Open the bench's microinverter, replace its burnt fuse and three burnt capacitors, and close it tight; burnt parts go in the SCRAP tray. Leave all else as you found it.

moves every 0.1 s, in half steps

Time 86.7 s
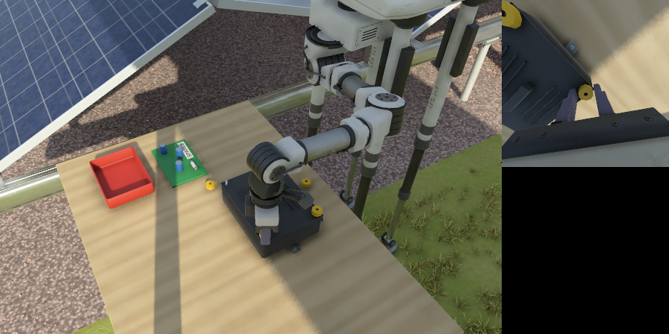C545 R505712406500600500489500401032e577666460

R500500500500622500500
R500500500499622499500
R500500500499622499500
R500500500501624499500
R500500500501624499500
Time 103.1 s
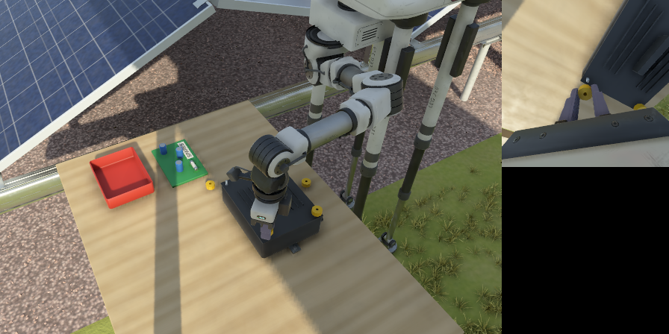C545 R507704403500600500540500592023e574654463

R528494452500610500500
R528504450500614500500
R524514457500614500500
R520526464497614500500
R515536473497614500500
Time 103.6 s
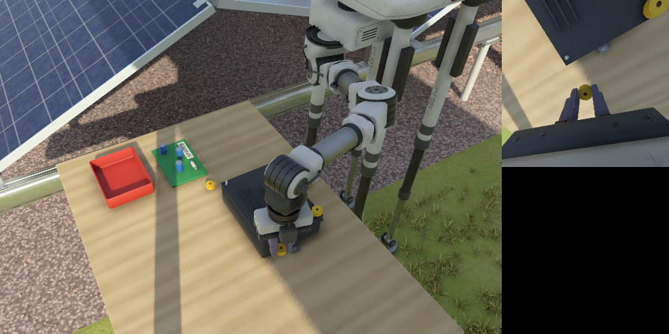C545 R513708391500600500599500513023e571661461

R509546484500614500500
R504554493500614500500
R503560497500612500500
R501560499500608500500
R501552499500588500500
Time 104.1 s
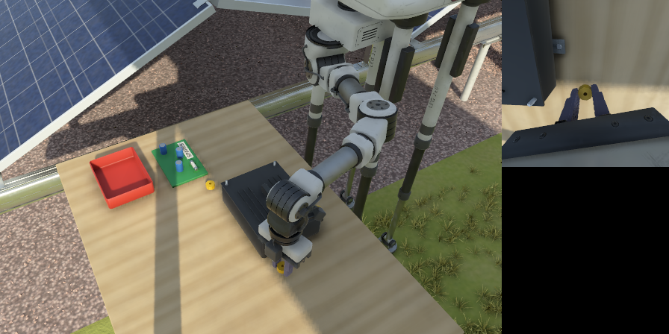C545 R514722390500600500564500424023e573670459

R500540500500564500500
R500530500500536500500
R499526501500514500510
R500514500500502500509
R500504500
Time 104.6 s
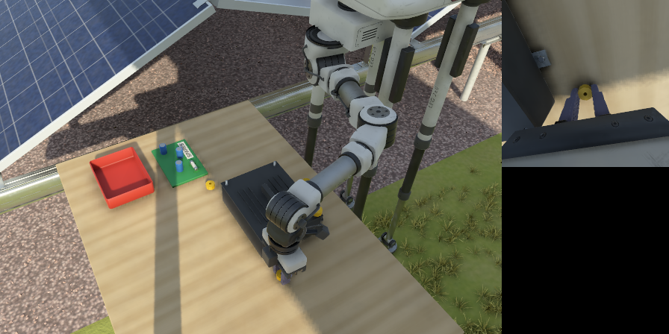C545 R514729390500600500546500411023e574674458

hold
hold
hold
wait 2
R500482500500502500500
R500464500500510500500
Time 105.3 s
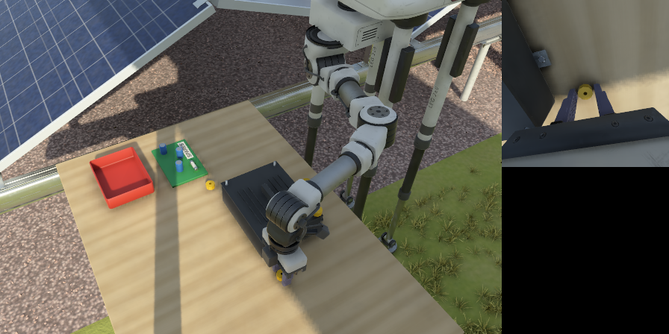C545 R514728390500600500545500411032e574673458

R501444501499540501500
R503434506500574500500
R509428511500596500500
R510428518500608500500
R518436528500612500500
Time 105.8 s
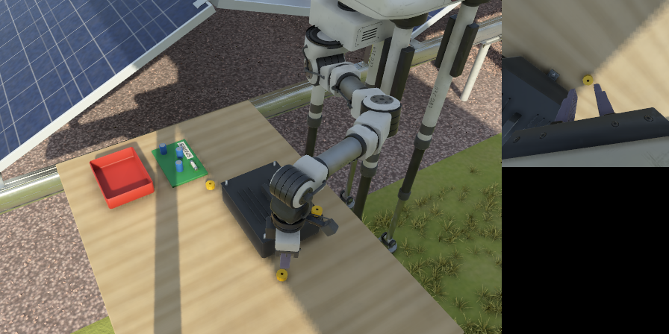C545 R516711392500600500481500402032e575666460

R524446539501612499500
R533462550501612499500
R540476560500614500500
R547488569500614500500e580492534
R553496578501612499500e586492543
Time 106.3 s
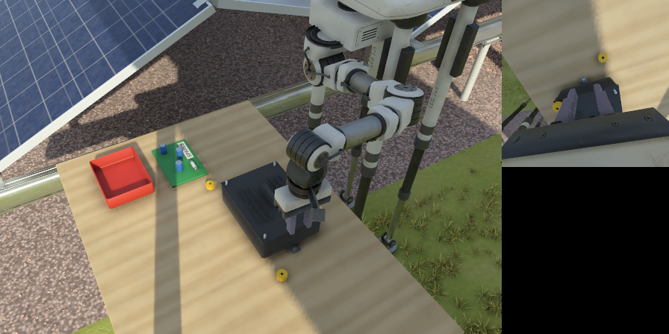C545 R523701404500600500410500457032e590662466

R552502579501610499500e581500543
R548506575503604500500
R537508560503586500500
R525510540501564499500
R513514521501544499500
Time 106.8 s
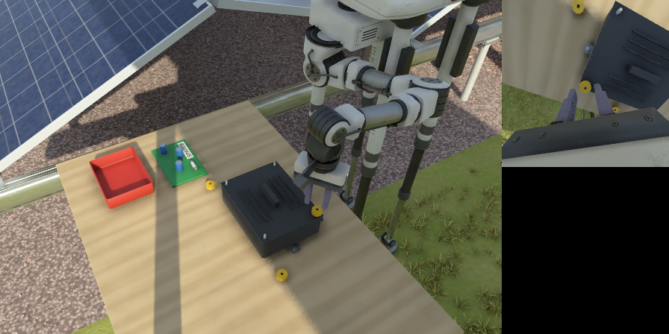C545 R536702423500600499412501548032e607665475

R504514507501528501500
R501510501501512501500
hold
hold
hold
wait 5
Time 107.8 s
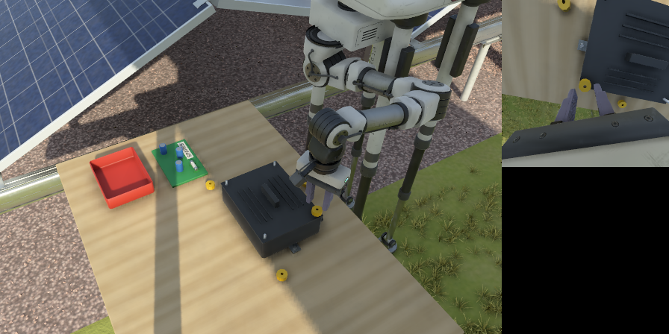C545 R537704423500600500419500558032e608667476

R500508500500508500500
R501518501500514500500
R501526501500512500500
R501526499500506500500
R500524500
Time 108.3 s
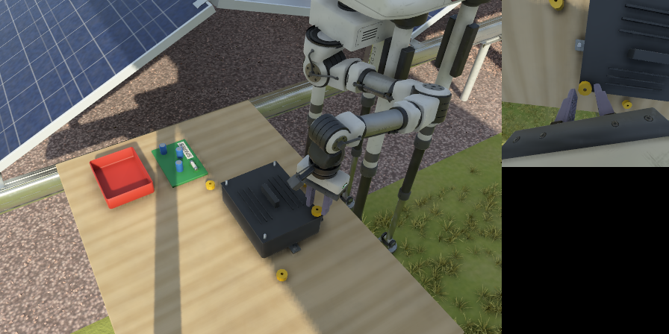C545 R537709424500600500424500564032e609670475

R500520500
R500512500
hold
hold
R500500500500500500483
hold
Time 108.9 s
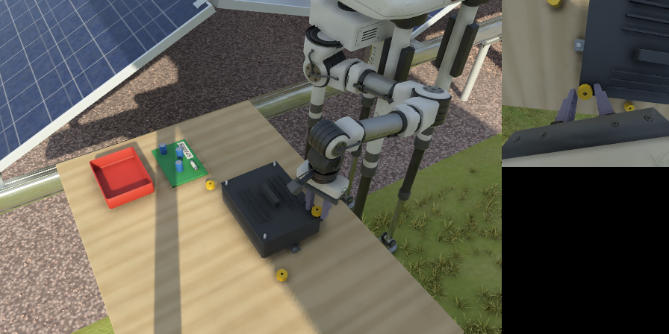C545 R537712424500600500424500565032e609671475

hold
hold
hold
hold
hold
R500500500500500500490
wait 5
R499500501500452500500
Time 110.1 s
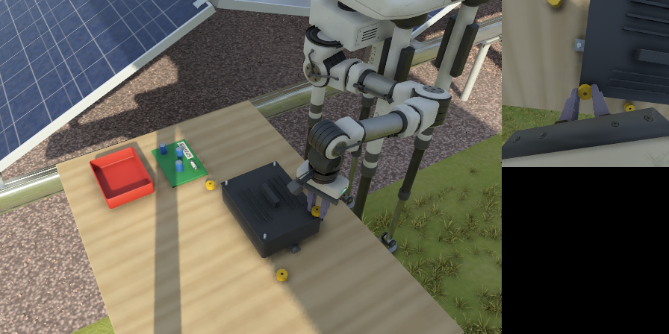C545 R537712424500600500422500562023e610671475

R499500501500402500500
R500500500500378500500
R500500500500376500500
R500500500500378500500
R500500500500378500500
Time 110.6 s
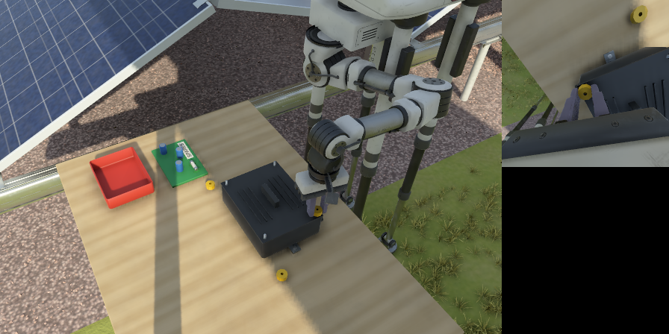C545 R537712424500600500409500459023e610666477

R500500500500376500500
R501500501500376500500
R501500501500378500500
R501500501500378500500
R501500501500376500500
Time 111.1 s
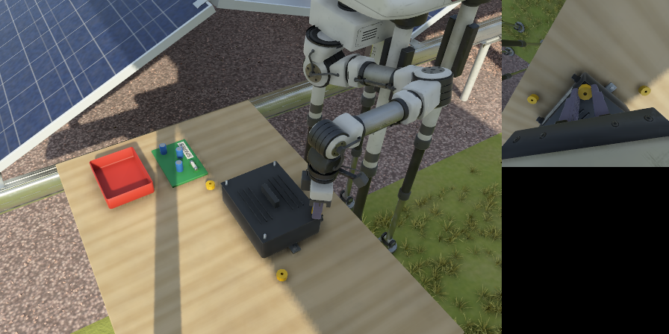C545 R537711423500600500497500400023e609659479

R501500501500376500500
R501500501500378500500e499488504
R501500501500378500500
R500500503500378500500e501498501
R502500504500378500500e503506500
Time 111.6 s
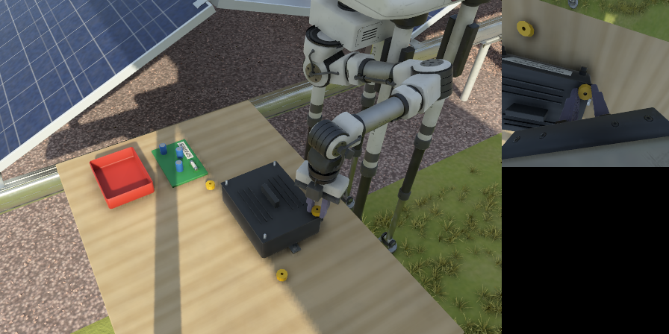C545 R537711423500600500589500454023e608655480

R502500504500378500500
R500500503500376500500e500502500
R500500503500376500500e501504499
R500500503501378499500e500506497
R500500503501378499500e500504497
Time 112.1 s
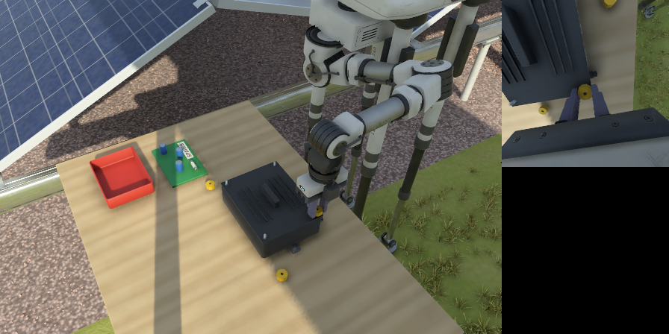C545 R537711423500600500580500560023e609655480

R500500503501378499500
R500500503500378500500e499500499
R500500503500386500510e500506497
R499500501500426500509
hold
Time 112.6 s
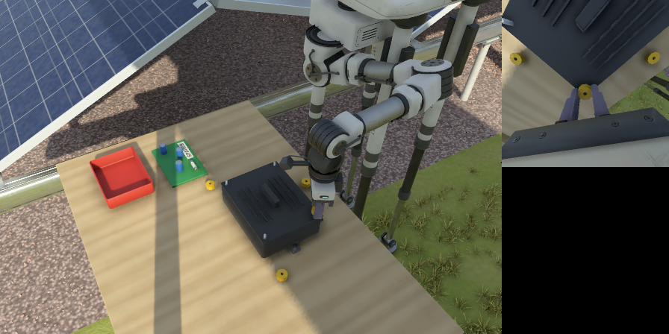C545 R537711423500600500504500600026e609655480

R499500501
R499500501500500500500
hold
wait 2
R501500499500550500500
R501500499500600500500
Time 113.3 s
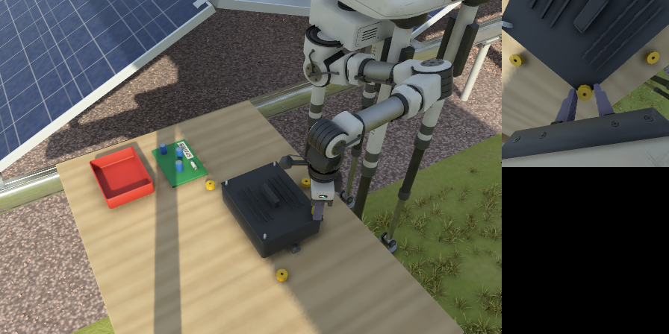C545 R537711424500600500517500599032e609656480

R500500500501620499500
R500500500501622499500
R500500500500622500500
R500500500500622500500
R500500500500622500500
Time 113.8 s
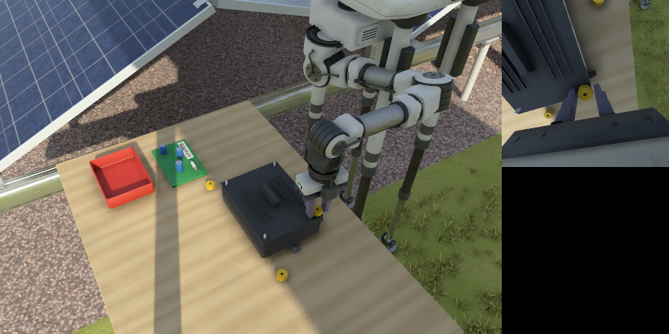C545 R537711424500600500596500529032e609663478

R500500500500622500500
R500500500500622500500
R500500500500624500500
R500500500500624500500e500502500
R500500500501622499500
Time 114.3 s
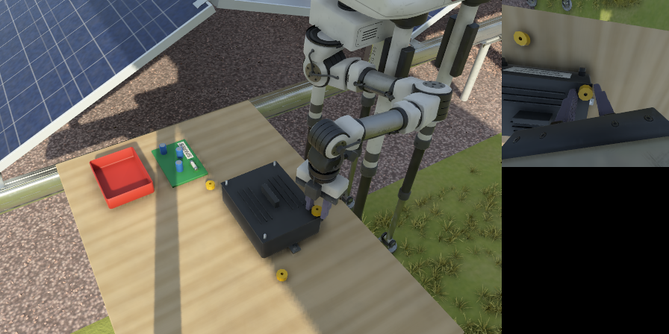C545 R537711424500600500568500426032e610668476

R500498500501622499500
R500500500500622500500e501508499
R500502500500622500500e502486504
R500500500500622500500
R500500500500622500500
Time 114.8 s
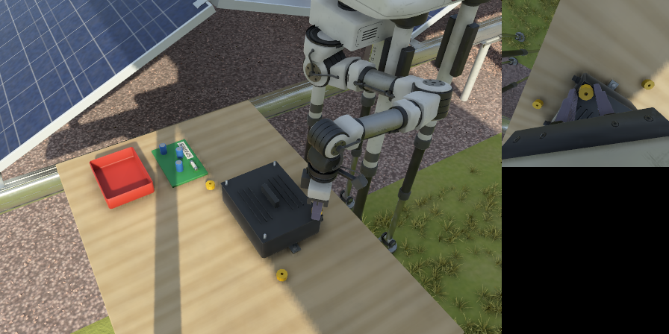C545 R537711424500600500464500407032e610667476

R500502500501622501500e500500500
R500500500501622499500e497482503
R500498500500622500500
R500500500500622500500
R500500500500622500500e499500499
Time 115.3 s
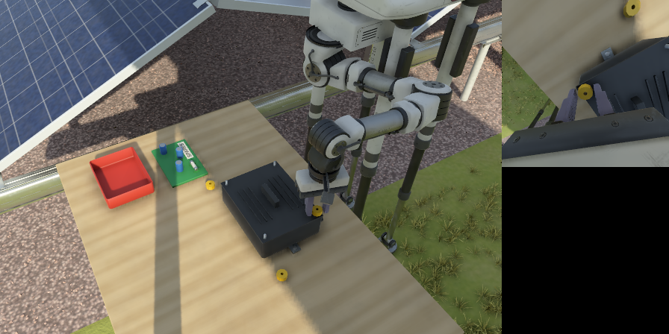C545 R537711424500600500400500491032e610669476

R500500500500622500500e500488503
R500500500500614500483
R500500500500574500500
R500500500
hold
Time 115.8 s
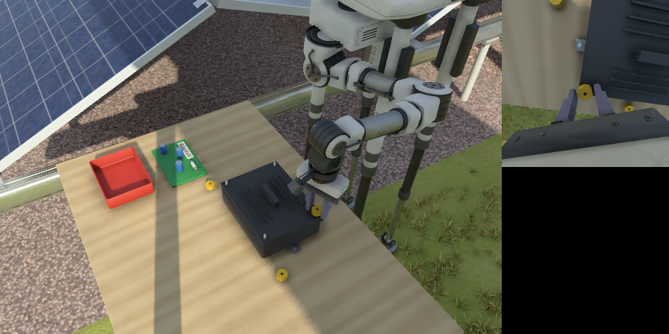C545 R537711423500600500422500563032e610669476

hold
R500500500500500500500
hold
hold
R500500500500450500500
R500500500500400500500
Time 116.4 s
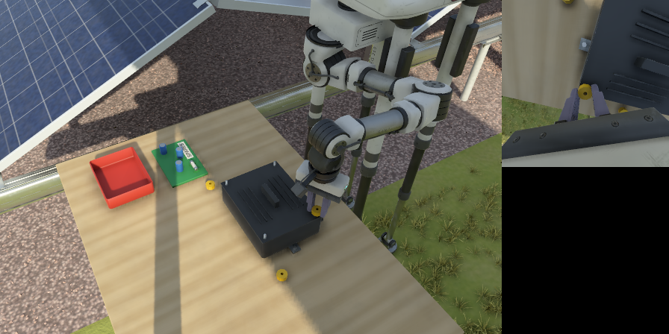C545 R537711424500600500415500553024e610668476

R500500500500380500500
R500500500500378500500
R500500500500376500500
R500500500500376500500e499468510
R500500500500378500500
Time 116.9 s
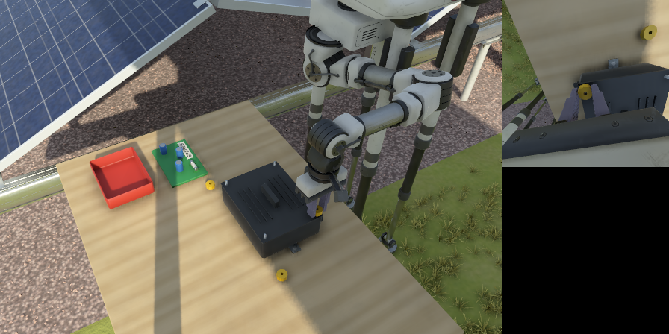C545 R537711423500600500422500438024e609661478

R501500501500378500500
R501502501500378500500
R501502501500376500500
R501500501500376500500e500494503
R501500501500378500500
